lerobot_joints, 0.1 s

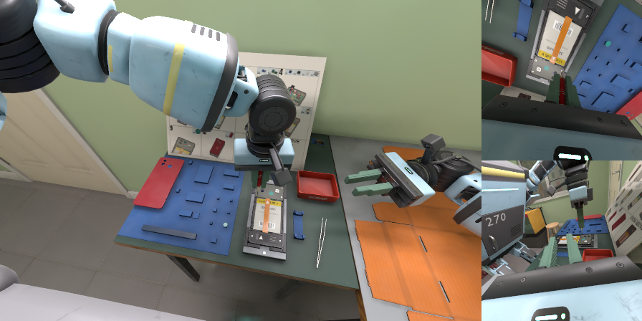R joints 88 54 -65 86 -19 81 -97, 477 -191 111, -32 95 0, 95 32 0, 20. L joints 147 9 -118 97 112 -65 87, 482 8 69, 0 0 -100, -16 99 0, 10. Torso joints 303. Base. Head 9 49. Camera 223 12 438, 65 10 -75, 15 -99 0
{"right_j1.pos": 87.7, "right_j2.pos": 54.5, "right_j3.pos": -65.2, "right_j4.pos": 86.0, "right_j5.pos": -18.6, "right_j6.pos": 80.7, "right_j7.pos": -96.8, "right_grip.pos": 18, "left_j1.pos": 147.3, "left_j2.pos": 9.1, "left_j3.pos": -117.8, "left_j4.pos": 97.0, "left_j5.pos": 112.2, "left_j6.pos": -65.4, "left_j7.pos": 86.6, "left_grip.pos": 9, "t1.pos": 303.3, "forward.pos": 0.0, "left.pos": 0.0, "turn_left.pos": 0.0, "pan.pos": 8.7, "tilt.pos": 48.6}

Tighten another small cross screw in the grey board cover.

{"right_j1.pos": 87.7, "right_j2.pos": 54.4, "right_j3.pos": -65.2, "right_j4.pos": 85.9, "right_j5.pos": -18.6, "right_j6.pos": 80.7, "right_j7.pos": -96.8, "right_grip.pos": 18, "left_j1.pos": 144.5, "left_j2.pos": 10.1, "left_j3.pos": -115.2, "left_j4.pos": 96.8, "left_j5.pos": 109.7, "left_j6.pos": -67.7, "left_j7.pos": 56.9, "left_grip.pos": 0, "t1.pos": 303.3, "forward.pos": -0.1, "left.pos": 0.0, "turn_left.pos": 0.0, "pan.pos": 8.8, "tilt.pos": 48.6}
